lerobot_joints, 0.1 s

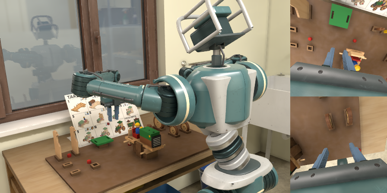R joints 99 49 -99 122 94 -85 72, 378 -170 164, 0 0 -100, 1 -100 0, 62. L joints 106 45 -106 100 97 -81 53, 489 210 191, 9 0 -100, 0 -100 0, 25. Torso joints 352. Base. Camera -710 852 640, 79 -55 -25, -58 -81 -4
{"right_j1.pos": 99.1, "right_j2.pos": 48.7, "right_j3.pos": -99.3, "right_j4.pos": 121.5, "right_j5.pos": 93.8, "right_j6.pos": -84.5, "right_j7.pos": 71.8, "right_grip.pos": 57, "left_j1.pos": 106.2, "left_j2.pos": 45.4, "left_j3.pos": -105.9, "left_j4.pos": 100.1, "left_j5.pos": 96.6, "left_j6.pos": -80.9, "left_j7.pos": 53.3, "left_grip.pos": 23, "t1.pos": 351.7, "forward.pos": 0.0, "left.pos": 0.0, "turn_left.pos": 0.0}

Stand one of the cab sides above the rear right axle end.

{"right_j1.pos": 99.0, "right_j2.pos": 48.7, "right_j3.pos": -99.3, "right_j4.pos": 121.5, "right_j5.pos": 93.7, "right_j6.pos": -84.5, "right_j7.pos": 71.8, "right_grip.pos": 57, "left_j1.pos": 106.0, "left_j2.pos": 47.8, "left_j3.pos": -107.4, "left_j4.pos": 94.0, "left_j5.pos": 95.2, "left_j6.pos": -78.8, "left_j7.pos": 45.0, "left_grip.pos": 23, "t1.pos": 352.4, "forward.pos": -0.3, "left.pos": 0.2, "turn_left.pos": 0.0}
